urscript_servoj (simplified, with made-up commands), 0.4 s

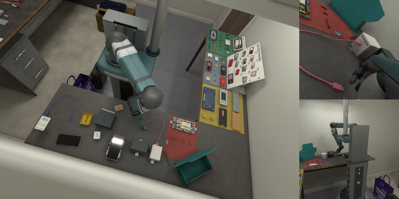R joints -42 81 129 -67 0, 280 218 34, 0 0 -100, 74 67 0, 17, tips 17 25 106, 17 69 108, 7 44 74. Torso joints 869. Base. Camera 591 208 1102, -45 2 -89, -22 97 14
servoj([-0.7316, 1.4172, 2.2492, -1.1734, 0.0012])
rq_move(211)
set_thumb([0.017, 0.025, 0.106])
set_index([0.017, 0.069, 0.108])
set_middle([0.007, 0.044, 0.074])
set_torso([0.869])
set_base([0.000, 0.000, 0.0000])

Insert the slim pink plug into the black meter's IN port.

servoj([-0.7361, 1.4250, 2.2339, -1.1642, 0.0047])
set_base([0.000, 0.000, -0.0001])
